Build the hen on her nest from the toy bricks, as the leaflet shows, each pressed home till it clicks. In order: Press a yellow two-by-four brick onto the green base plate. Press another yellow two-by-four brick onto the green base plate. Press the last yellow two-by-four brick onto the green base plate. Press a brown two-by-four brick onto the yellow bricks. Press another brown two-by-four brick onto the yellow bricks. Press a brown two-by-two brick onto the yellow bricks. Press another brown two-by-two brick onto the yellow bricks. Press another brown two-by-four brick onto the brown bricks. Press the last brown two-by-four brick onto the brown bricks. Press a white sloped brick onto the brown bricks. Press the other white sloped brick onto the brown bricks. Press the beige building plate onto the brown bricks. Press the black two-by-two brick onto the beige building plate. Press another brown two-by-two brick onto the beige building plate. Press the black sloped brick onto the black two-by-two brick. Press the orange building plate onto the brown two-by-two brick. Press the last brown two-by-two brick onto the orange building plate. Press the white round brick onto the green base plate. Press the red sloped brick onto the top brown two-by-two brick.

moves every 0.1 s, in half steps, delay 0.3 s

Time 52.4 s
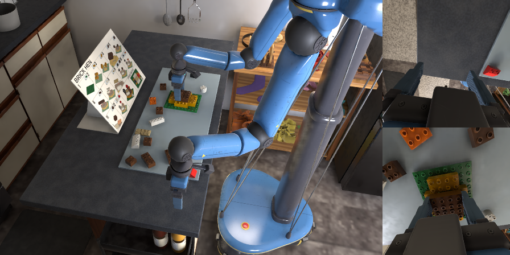C545 R490741541501600499521500598063e568693549 L495732398500600500519500598094e562696436

R502522499499500498500
R502510499
R502498499
R502496499
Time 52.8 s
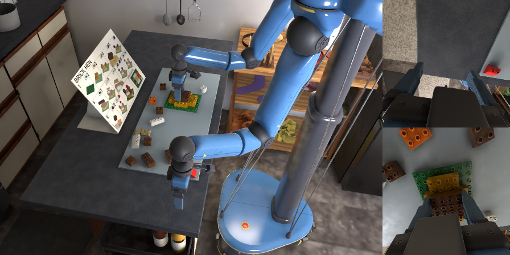C545 R490741541500600500521500598063e568693549 L496732398500600500519500598094e562696436

hold
hold
hold
hold
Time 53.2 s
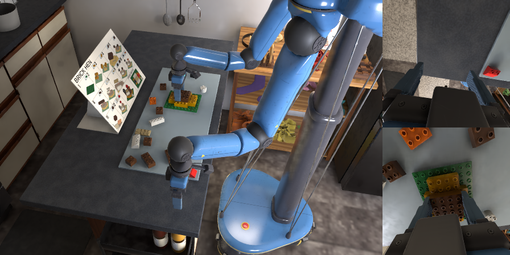C545 R490741541501600500521500598063e568693549 L495732398500600500519500598094e562697436

hold
hold
hold
R500500500500500500511
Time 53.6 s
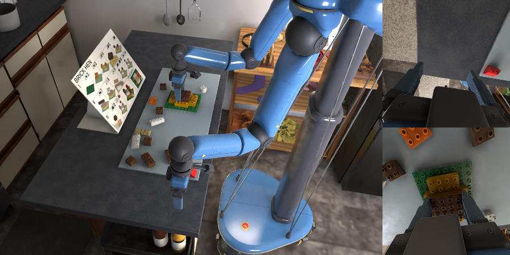C545 R490741541501600500521500598063e569693549 L495732398500600500519500598094e562696436

hold
hold
hold
hold
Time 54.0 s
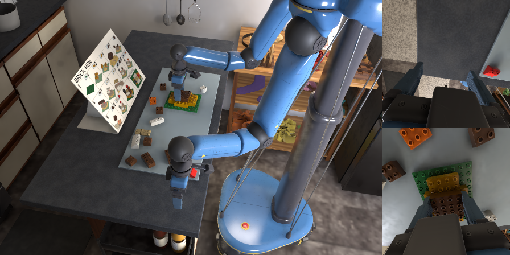C545 R490741541501600500521500598063e568693549 L495732398500600500519500598094e562696436

hold
R500498500
R502480499
R497462497500498500471
R476462479500492500500
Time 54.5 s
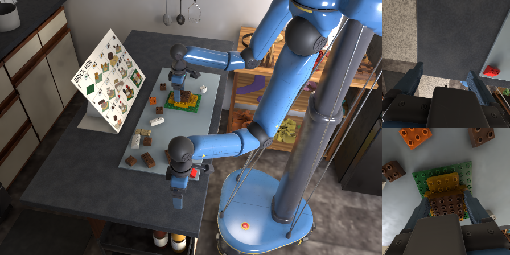C545 R490741541501600500521500598074e568693549 L495732398500600500519500598094e562696436

R455472460500486500500
R440488445500480500500
R432506437501476502500
R435520440501478502500
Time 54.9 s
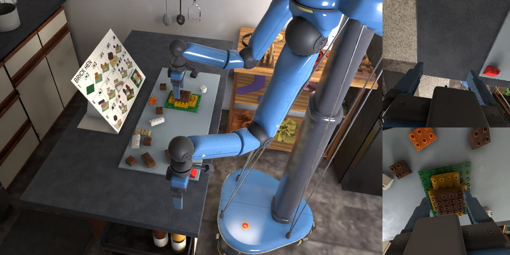C545 R487734538501600500517500599058e562690547 L496732398500600500519500598094e562696436

R446528450501480502500
R461530462501486502500
R475528475498492501500
R487516489498496501500
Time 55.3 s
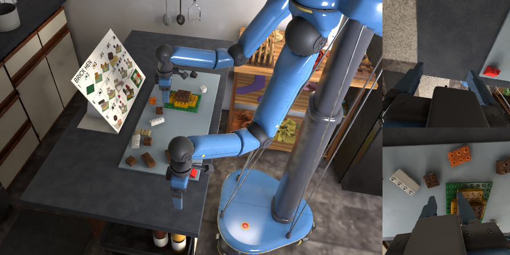C545 R472736525500600501501499600045e549682541 L495732398500600500519500598094e562696436

hold
R500500500
hold
hold
